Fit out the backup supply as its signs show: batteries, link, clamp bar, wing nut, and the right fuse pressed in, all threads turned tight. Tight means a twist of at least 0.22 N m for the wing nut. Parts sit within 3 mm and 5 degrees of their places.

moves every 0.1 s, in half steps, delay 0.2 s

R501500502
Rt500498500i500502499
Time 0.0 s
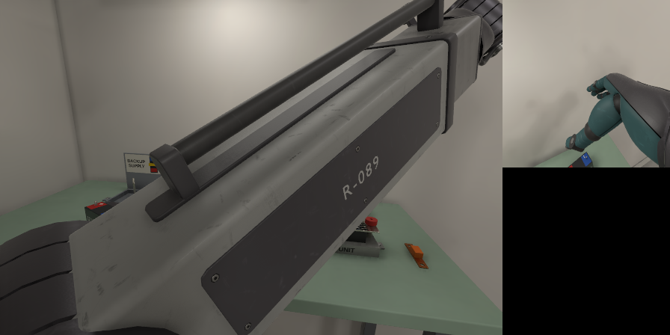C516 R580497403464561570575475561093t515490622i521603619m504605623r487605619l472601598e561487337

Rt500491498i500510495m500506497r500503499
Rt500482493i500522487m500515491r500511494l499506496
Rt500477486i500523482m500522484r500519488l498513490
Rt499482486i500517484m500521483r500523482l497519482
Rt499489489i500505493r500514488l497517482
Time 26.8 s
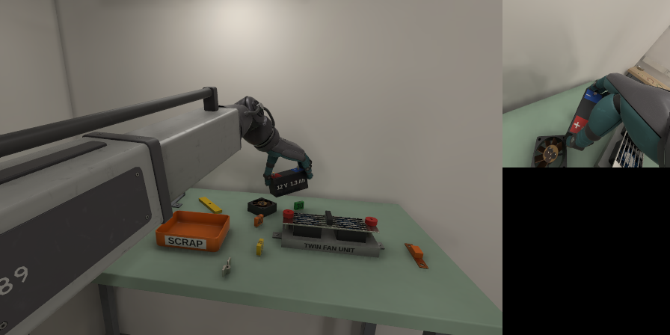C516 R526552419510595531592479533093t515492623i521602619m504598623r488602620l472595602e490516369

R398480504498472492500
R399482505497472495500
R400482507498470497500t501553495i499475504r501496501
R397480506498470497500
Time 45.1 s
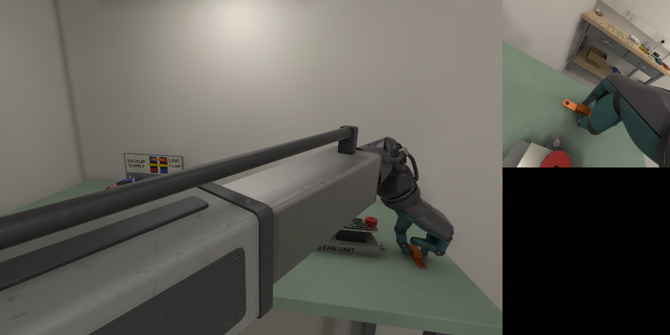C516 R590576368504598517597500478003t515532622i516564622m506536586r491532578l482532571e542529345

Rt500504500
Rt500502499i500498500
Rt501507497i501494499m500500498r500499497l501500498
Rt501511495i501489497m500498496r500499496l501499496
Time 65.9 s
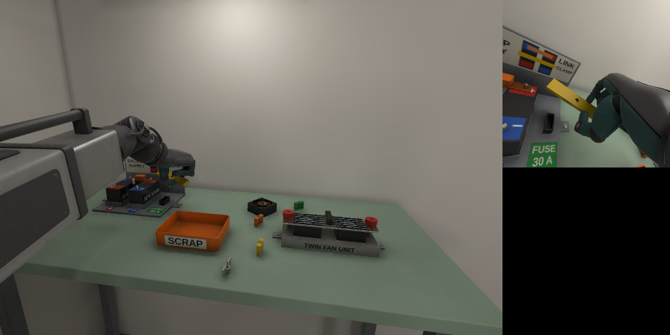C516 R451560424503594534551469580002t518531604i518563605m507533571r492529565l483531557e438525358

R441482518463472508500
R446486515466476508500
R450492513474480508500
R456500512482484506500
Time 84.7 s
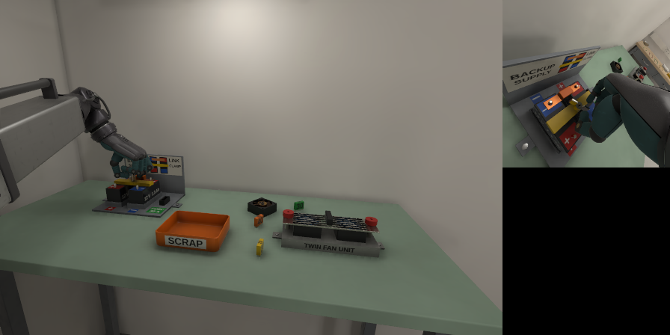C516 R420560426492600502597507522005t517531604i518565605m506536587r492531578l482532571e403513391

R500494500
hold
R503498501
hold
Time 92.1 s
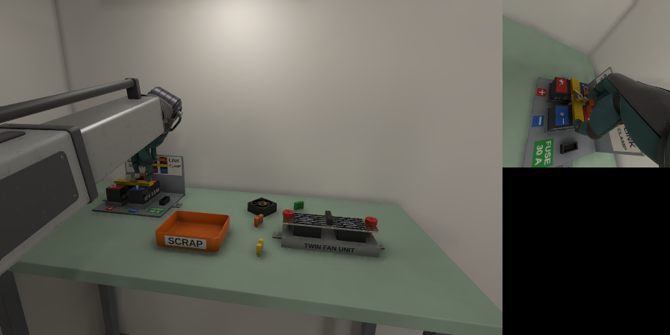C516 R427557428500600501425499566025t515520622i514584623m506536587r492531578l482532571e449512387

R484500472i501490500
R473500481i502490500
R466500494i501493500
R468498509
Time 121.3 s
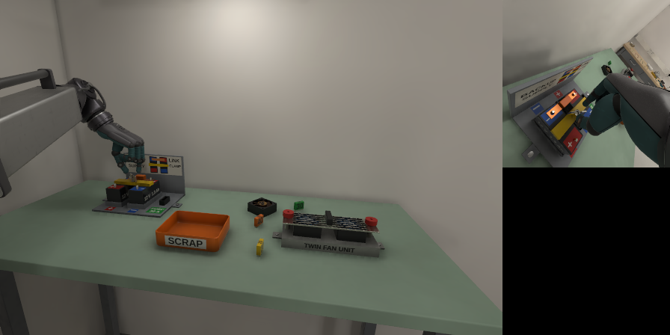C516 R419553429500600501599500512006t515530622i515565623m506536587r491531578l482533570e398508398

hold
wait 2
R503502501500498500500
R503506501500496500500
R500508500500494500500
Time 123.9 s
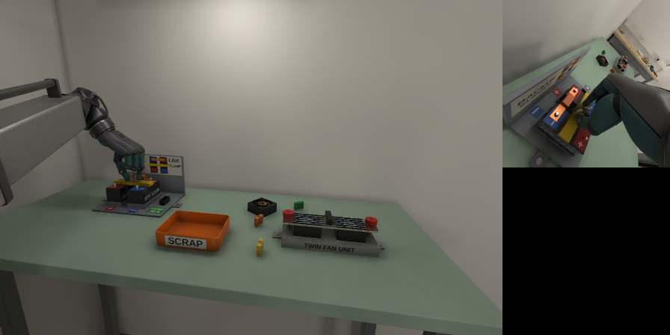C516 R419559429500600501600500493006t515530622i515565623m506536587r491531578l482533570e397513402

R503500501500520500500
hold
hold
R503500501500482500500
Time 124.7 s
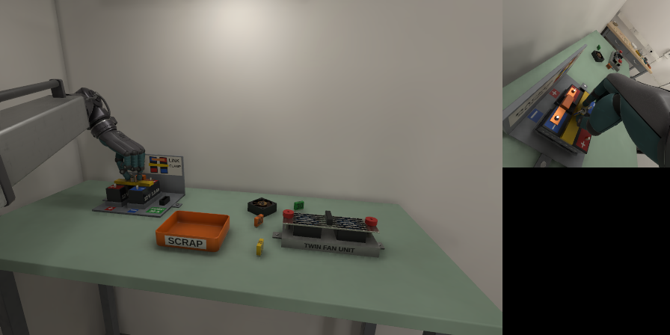C516 R419559430500600500600500491006t515530622i515565623m506536587r491531578l482533570e397513405

R502498499501460502500
R502490499500476500500
R503482501
R503480501
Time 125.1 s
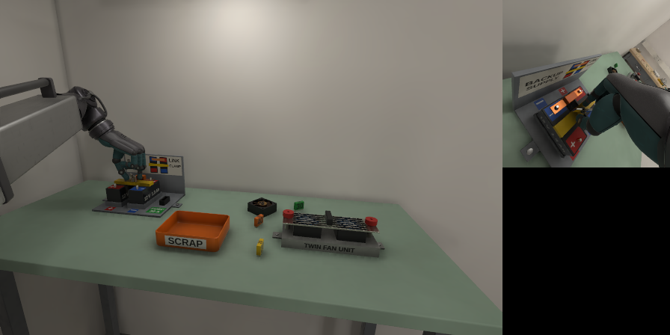C516 R419558429500600500597500524006t515530622i515565623m506536587r491531579l482533570e399513396

R503484501
R502488499500506500500
R502492499500512500500
R501494502501514502500
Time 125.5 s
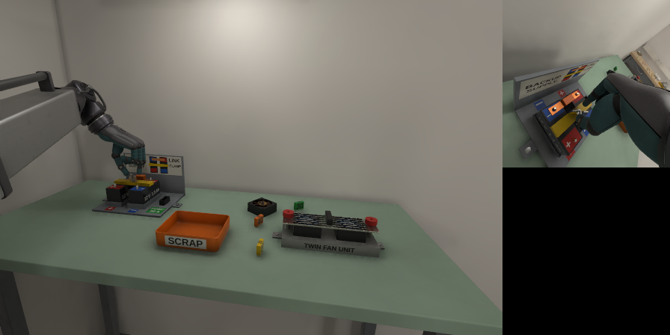C516 R419554429500600500597500524006t515530622i515565623m506536587r491531579l482533570e399510395

R501496502500514500500
R503496501500512500500
R503498501500510500500
R503498501
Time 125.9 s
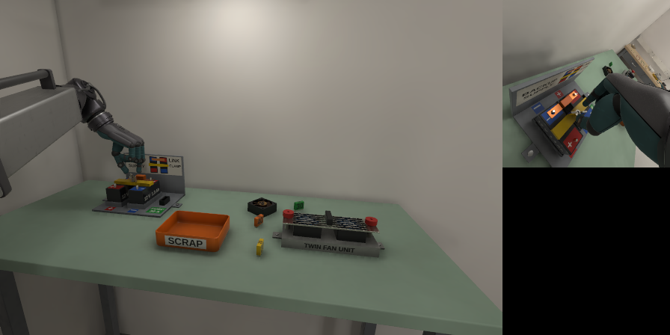C516 R419553429500600500599500514006t515530622i515565623m506536587r491531579l482533570e398508397

hold
hold
hold
R502502499500498500500
R502504499500496500500
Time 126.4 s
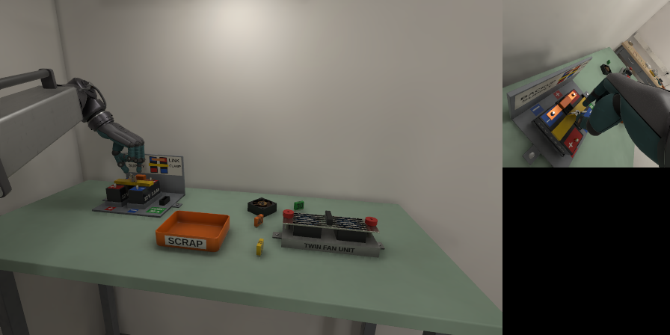C516 R419553430500600501599500511006t515530622i515565623m506536587r491531579l482533570e398508399

R502506499500494500500
R503508501500494500500
R501508502500496500500
R501508502
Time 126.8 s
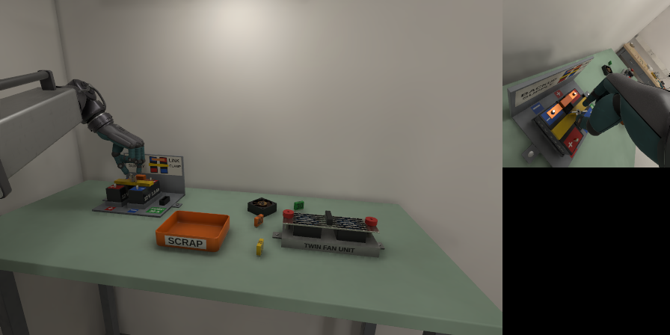C516 R419554429500600500599500514006t515530622i515565623m506536587r491531579l482533570e398509398

R502508499
R502508499
R503510501
R503510501
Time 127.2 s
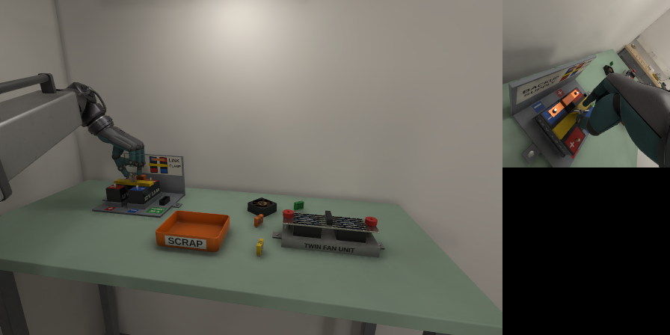C516 R419556429500600501599500516006t515530622i515565623m506536587r491531579l482533570e398510397

R503508501
R503508501
R503506501
hold
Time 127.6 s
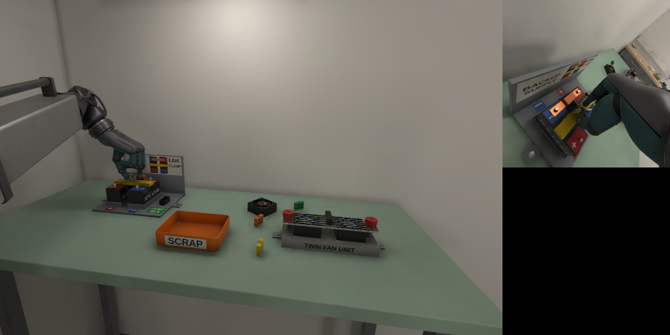C516 R419558429500600500599500516006t515530622i515565623m506536587r491531579l482533570e398512397

hold
R500500500501514502500
R500500500501530502500
R503498501500536500500
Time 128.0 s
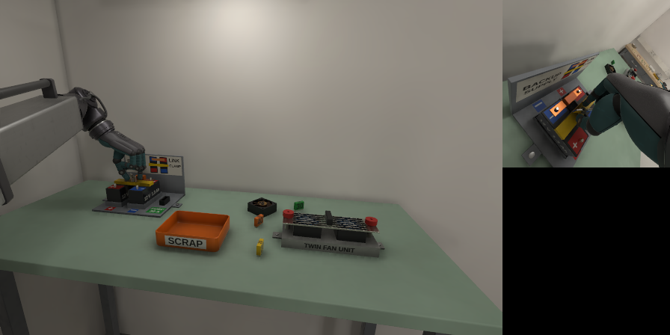C516 R419559429500600501599500514006t515530622i515565623m506536587r491531579l482533570e398513397

R503498501499538498500
R503500501500538500500
R503500501498534501500
R502500499498520501500
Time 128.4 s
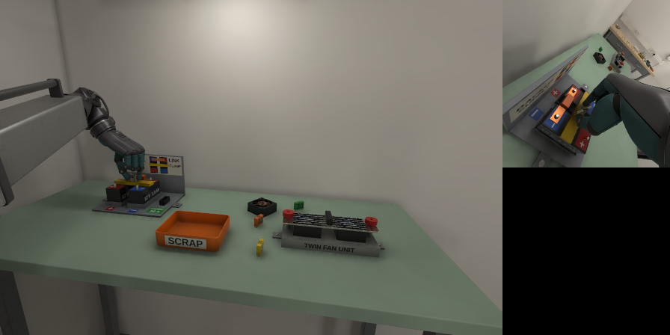C516 R419559430500600501599500487006t515530622i515565623m506536587r491531579l482533570e397513404

hold
hold
R503498501
R503498501500498500500
R503500501500482500500
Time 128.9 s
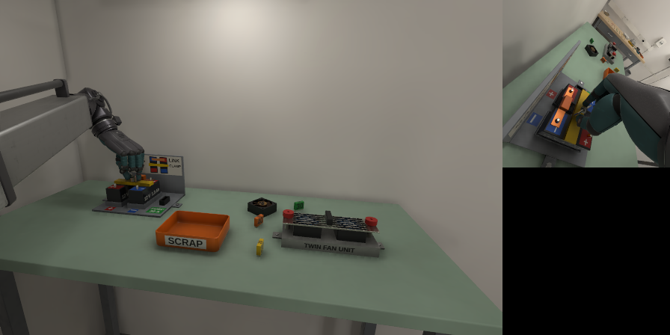C516 R419559429500600501597500475006t515530622i515565623m506536587r491531579l482533570e397513408

R503500501500462500500
R502500499500452500500
R502498499500452500500
R502498499500454500500
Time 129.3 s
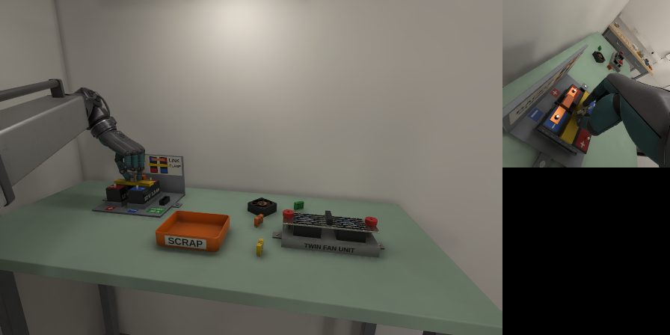C516 R419559430500600500600500493006t515530622i515565623m506536587r491531579l482533570e397513405

R500498500501460502500
R500490500503476501500
R503482501502492499500
R503480501
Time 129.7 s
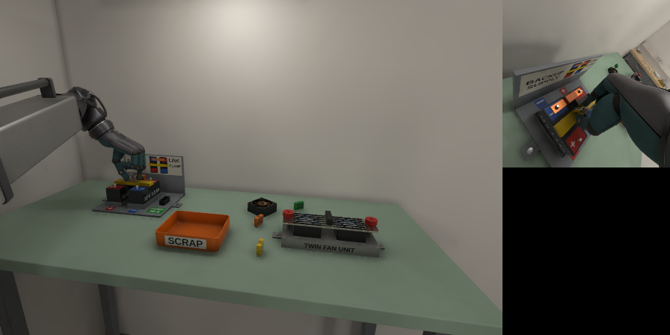C516 R419558429500600500597500525006t515530622i515565623m506536587r491531579l482533570e399513395

R503484501500502500500
R502488499500508500500
R502492499500514500500
R503494501501518502500
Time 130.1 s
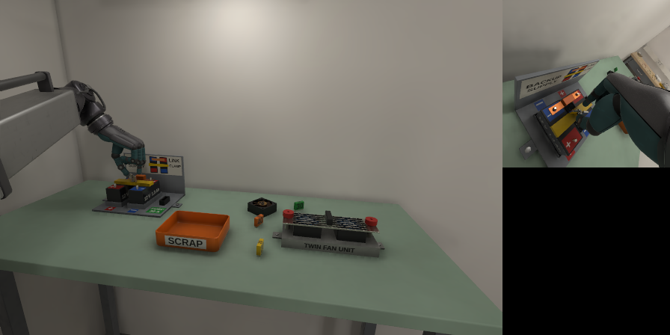C516 R419554429500600501597499525006t515530622i515565623m506536587r491531579l482533570e399510394

R502496499500516500500
R502496499498512501500
R500498500498508501500
R503498501
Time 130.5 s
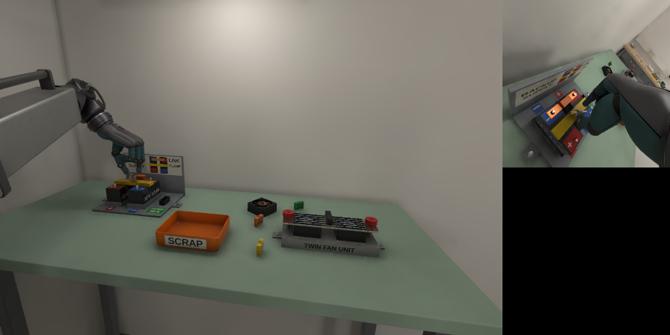C516 R419553429500600501599499514006t515530622i515565623m506536587r491531579l482533570e398509397

R503498501500502500500
hold
hold
hold
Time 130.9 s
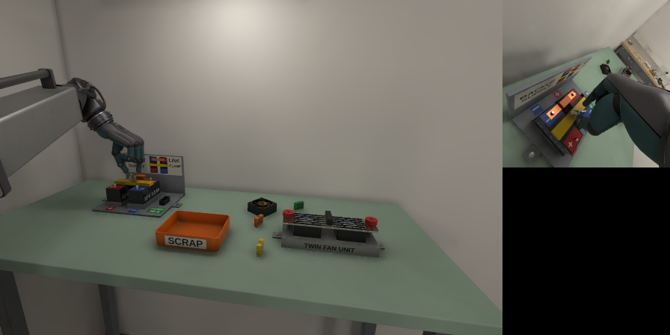C516 R419553429500600501599500510006t515530622i515565623m506536587r491531579l482533570e397508398

R503504501500496500500
R503506501500494500500
R503506501500494500500
R503508501500492500500
R503508501
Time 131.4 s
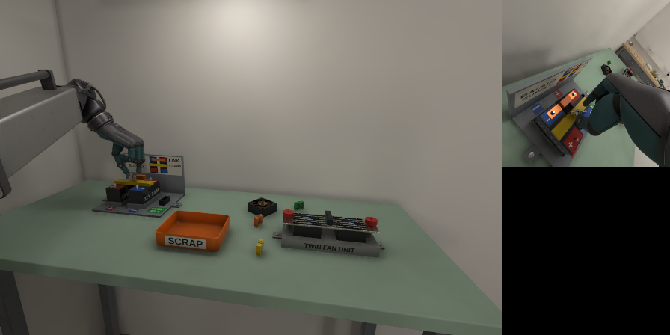C516 R419554429500600500599500513006t515530622i515565623m506536587r491531579l482533570e398509398

R503508501
R501508502
R500508500
R502510499
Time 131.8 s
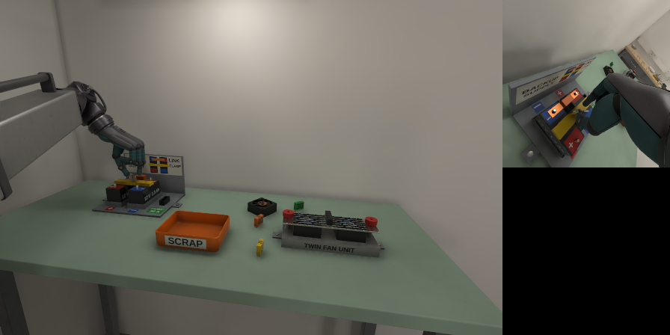C516 R419555429500600500599500516006t515530622i515565623m506536587r491531579l482533570e398510397

R503510501
R503508501
R502506499
R502504499
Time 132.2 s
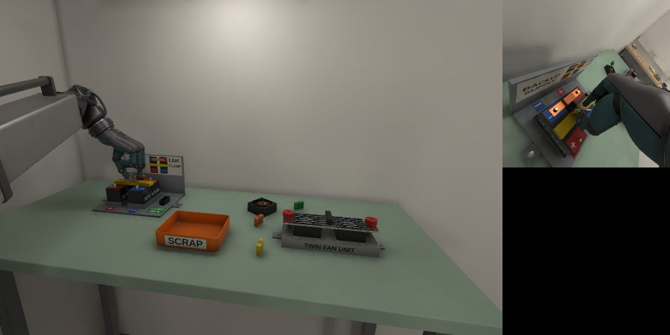C516 R419558429500600500599500516006t515530622i515565623m506536587r491531579l482533570e398512397

hold
hold
hold
R503500501500516500500
R503500501500532500500
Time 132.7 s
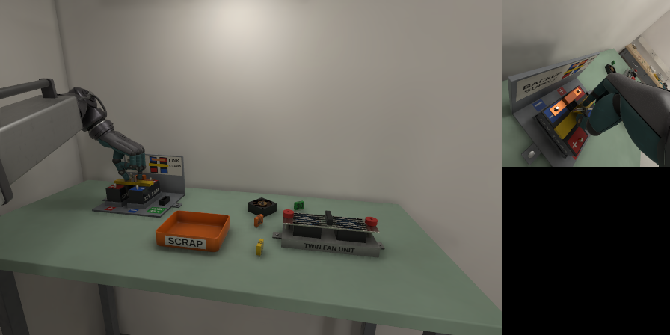C516 R419559429500600500599500516006t515530622i515565623m506536587r491531579l482533570e398513397

R501500502500536500500
R501498502500536500500
R503498501500536500500
R503500501500534500500
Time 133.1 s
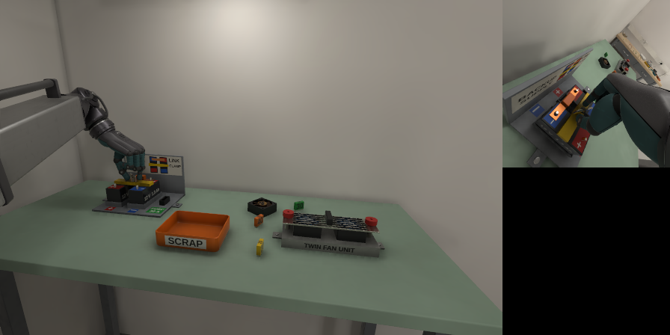C516 R419559429500600501600500498006t515530622i515565623m506536587r491531579l482533570e397513402

R502500499498522501500
hold
hold
R503500501500492500500
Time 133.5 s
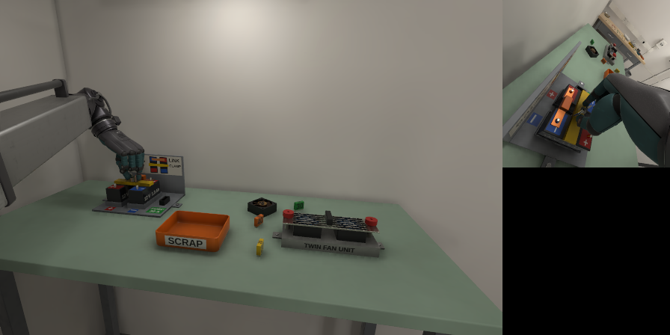C516 R419559429500600501597500475006t515530622i515565623m506536587r491531579l482533570e396513408

R500500500500484500500
R500498500501472502500
R502494499501462502500
R502486499500454500500
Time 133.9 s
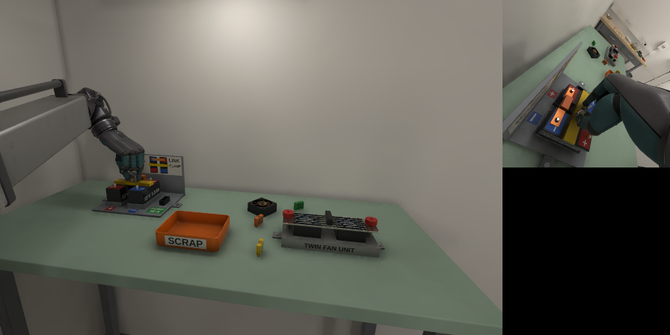C516 R419559429500600500598500480005t515530622i515565623m506536587r491531579l482533570e396513407

R502480499500448500500
R502478499500444500500
R502480499502442499500
R503486501503444501500
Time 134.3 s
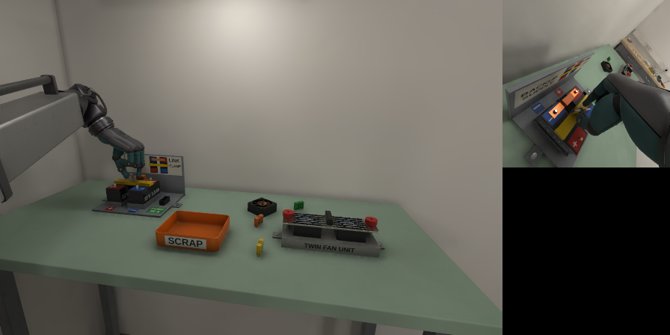C516 R418556429500600500599500514006t515530622i515565623m506536587r491531579l482533570e398511398

R504494500501444502500
R504498500500442500500
R504500500500444500500
R502500499501444502500
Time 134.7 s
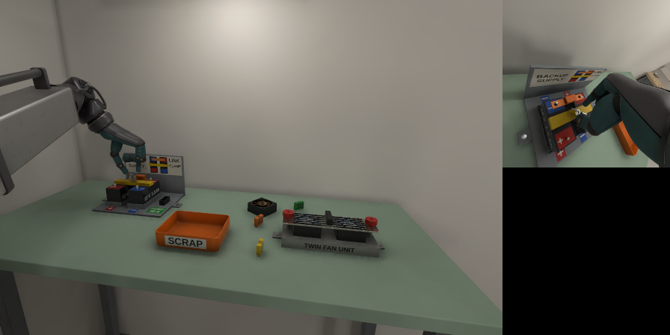C516 R418553429500600500584500554006t515530622i515565623m506536587r491531579l482533570e403508387

R502500499501444502500
R504500500501444502500
R503500501501444502500
R503500501501444502500
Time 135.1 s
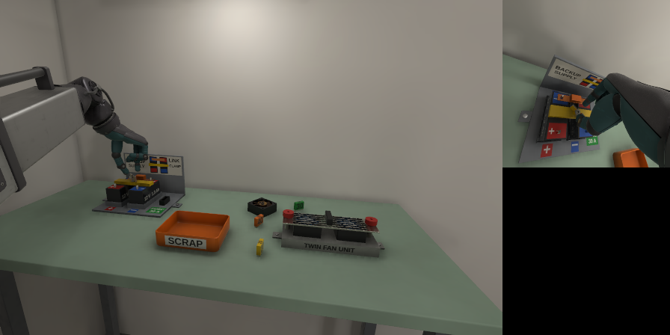C516 R419553429500600500554500584006t515530622i515565623m506536587r491531579l482533570e411509380

R503500501500444500500
R503500501500444500500
R503500501501442502500
R505500501501442502500
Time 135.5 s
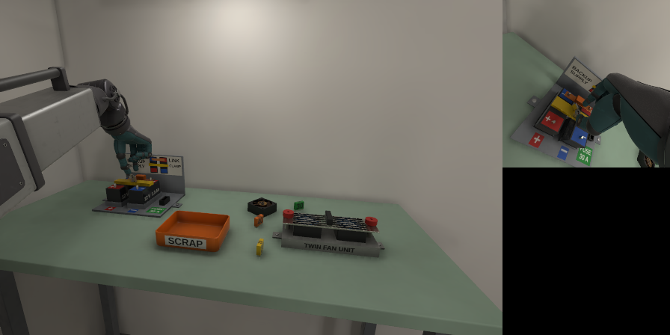C516 R419553429500600500514500599006t515530622i515565623m506536587r491531579l482533570e421509377

R503500501498444501500
R503500501498444501500
R503500501501444502500
R503500501500442500500
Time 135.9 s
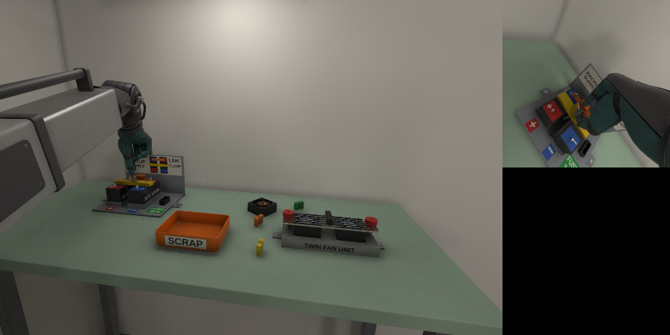C516 R419553429501600501471500596006t515530622i515565623m506536587r491531579l482533570e431509379

R503500501500442500500
R503502501502444496500
R502502499509446492500
R502500499513446490500
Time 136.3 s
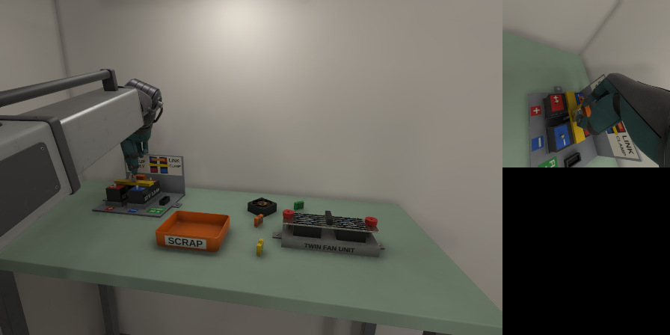C516 R419553430501600501434499575005t515530622i515565623m506536587r491531579l482533570e439509386

R502500496516446491500
R502500496517448493500
R503500498518452494500
R502500499516456495500
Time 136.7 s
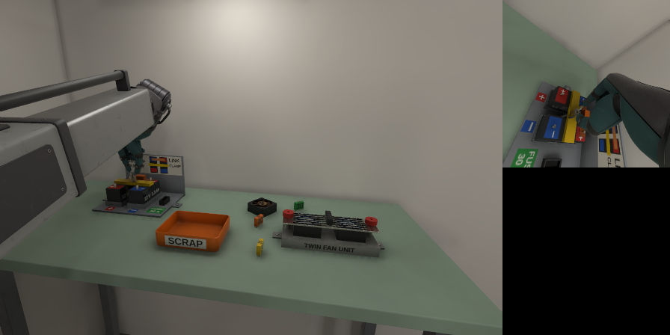C516 R419553429505599512409500542005t515530622i515565623m506536587r491531579l482533570e442509391

R502500499512462497500
R503500501507468500500
R504498500503474501500
R504498500500482500500
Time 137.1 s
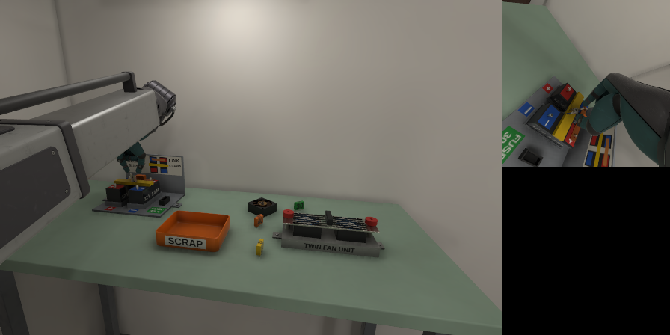C516 R419553429503597525400500509005t515530622i515565623m506536587r491531579l482533570e444509393

R503500501498488501500
hold
R503500501500498500500
hold
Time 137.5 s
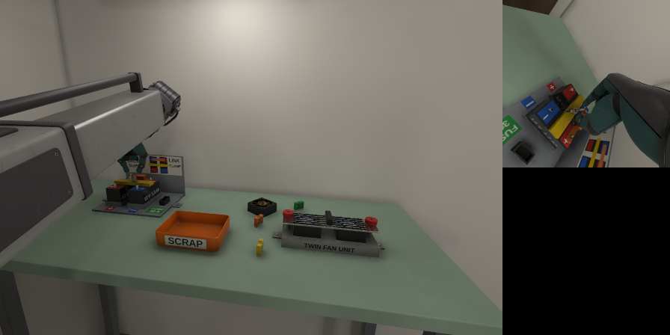C516 R419553430498596526400500494005t515530622i515565623m506536587r491531579l482533570e446509397

R502498499
hold
hold
R503502501
R502504499
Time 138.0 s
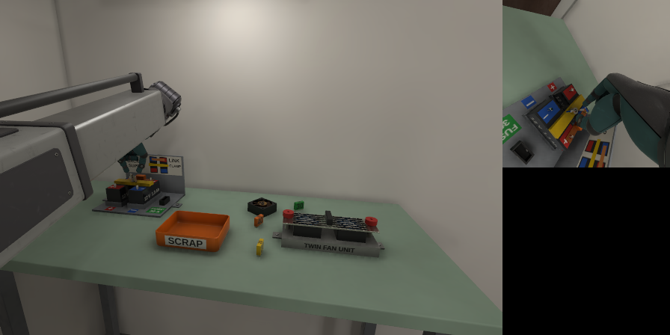C516 R419553429498596526400500493005t515530622i515565623m506536587r491531579l482533570e446509397

R502506499
R502506499
R502506499
R502508499
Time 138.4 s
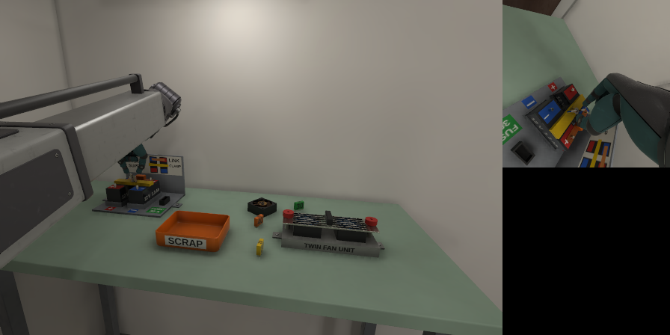C516 R419554429498596526400500493005t515530622i515565623m506536587r491531579l482533570e446510397

R502508499
R502508499
R503508501
R503510501
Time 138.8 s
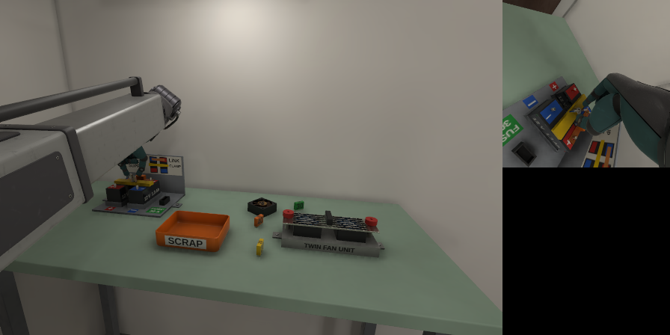C516 R418556429498596526400500493005t515530622i515565623m506536587r491531579l482533570e446511397

R503508501
R502508499
R502506499
hold
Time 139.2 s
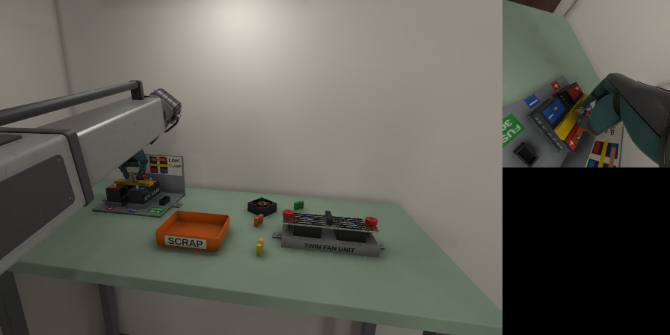C516 R419558429498596526400500493005t515530622i515565623m506536587r491531579l482533570e446513397

hold
hold
R503498501500514500500
R501498502498530501500
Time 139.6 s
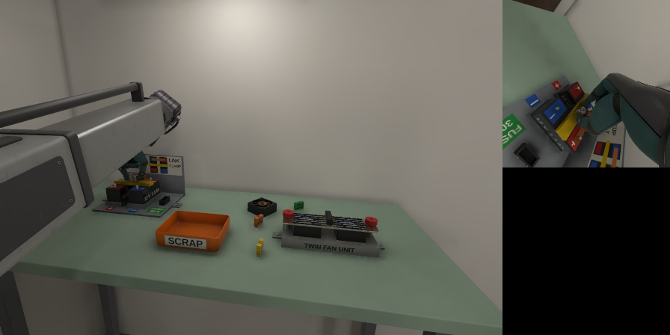C516 R418559429498596526400500493005t515530622i515565623m506536587r491531579l482533570e446514397

R500498500496536500500
R500500500491534501500
R501500502488534503500
R501498502488534503500
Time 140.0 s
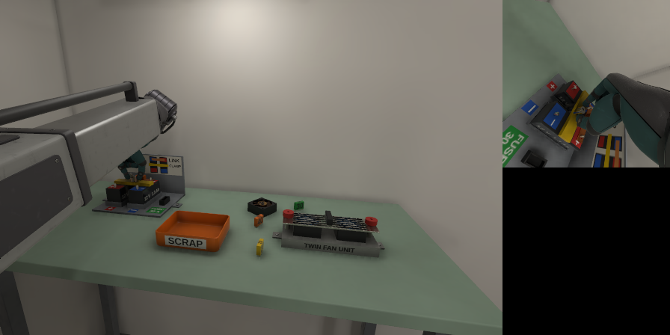C516 R419559429503597523401500514005t515530622i515565623m506536587r491531579l482533570e444514393

R501498502489534504500
R503500501489534504500
R504500502490534506500
R504498502490534506500
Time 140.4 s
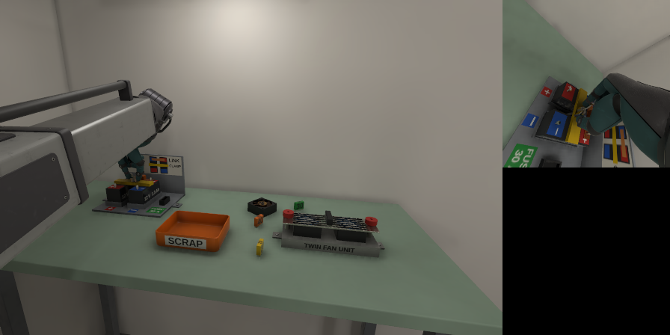C516 R418559429505599513408500539006t515530622i515565623m506536587r491531579l482533570e442513391

R504500502490534506500
R503500501491534508500
R503500501492534507500
R503500501496536505500
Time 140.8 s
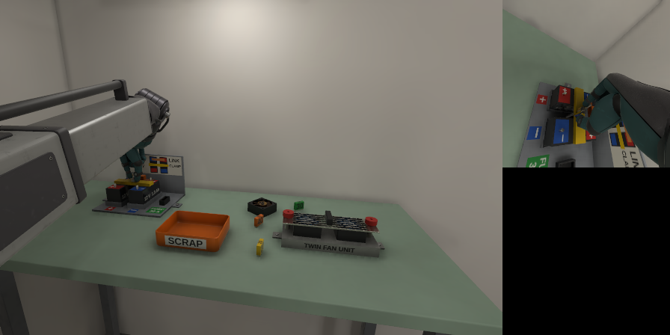C516 R419559430503600504421500562006t514530622i515565623m506536587r491531579l482533570e441513389

R503498501499540503500
R502498499500542500500
R502500499500544500500
R503500501500546500500t502501500
